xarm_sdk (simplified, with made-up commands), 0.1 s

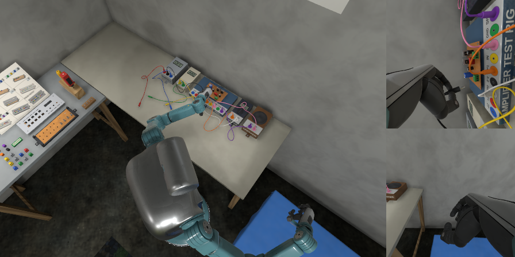R 521 -349 261, -1 50 -86, 100 2 0, 9, tips 17 30 107, 18 64 108, 6 43 74. L 486 552 146, 3 81 -58, -98 -8 -16, 1, tips 18 -35 106, 19 -56 107, 7 -45 62. Base. Camera 36 -300 1527, 17 41 -90, 89 -45 -3
right.set_servo_cartesian([521.1, -349.0, 261.2, 179.9, -30.2, 91.3])
right.set_gripper_position(81)
right.move_thumb(17.4, 29.6, 106.6)
right.move_index(17.8, 64.4, 107.6)
right.move_middle(5.9, 43.1, 74.3)
left.set_servo_cartesian([485.5, 552.2, 146.4, -164.1, 52.9, -72.6])
left.set_gripper_position(5)
left.move_thumb(17.6, -34.9, 106.1)
left.move_index(18.6, -56.1, 107.2)
left.move_middle(6.6, -44.8, 62.4)
base.move(0.0, 0.0, 0.0)

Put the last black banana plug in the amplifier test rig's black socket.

right.set_servo_cartesian([520.9, -349.0, 261.2, 179.9, -30.3, 91.3])
right.move_thumb(17.3, 29.8, 106.6)
right.move_index(17.7, 64.0, 107.5)
right.move_middle(5.8, 43.2, 74.4)
left.set_servo_cartesian([502.6, 562.0, 118.7, -162.2, 58.5, -72.0])
left.set_gripper_position(0)
left.move_thumb(18.6, -47.9, 99.1)
left.move_index(20.6, -45.2, 101.2)
left.move_middle(6.5, -44.8, 62.3)
